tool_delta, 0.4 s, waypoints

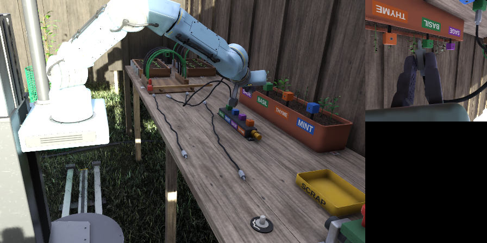R 241 269 997, 47 61 63, -87 22 43, 13. Base. Camera 448, 1 37 93, 100 -3 0

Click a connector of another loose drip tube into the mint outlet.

R467563567490507517487 B500500500
